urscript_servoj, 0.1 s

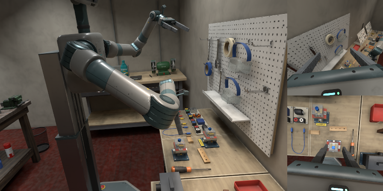R joints 60 33 -86 119 -132 90 90, 521 -111 176, 23 0 -97, -9 -100 -2, 62. L joints 65 63 -22 112 -84 73 0, 624 314 693, 63 -63 -46, -71 -71 0, 128. Torso joints 862. Base. Camera 364 -1041 700, -3 95 -32, 100 0 -9
servoj([1.0403, 0.5730, -1.4972, 2.0686, -2.2963, 1.5690, 1.5621]) # right
rq_move(132) # right
servoj([1.1379, 1.0934, -0.3846, 1.9529, -1.4588, 1.2815, 0.0035]) # left
rq_move(0) # left
set_torso([0.862])
set_base([0.000, 0.000, 0.0000])

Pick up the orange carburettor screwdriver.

servoj([1.0647, 0.6878, -1.5925, 2.1746, -2.4431, 1.3503, 1.2151]) # right
servoj([1.1396, 1.0927, -0.3853, 1.9525, -1.4591, 1.2827, 0.0043]) # left
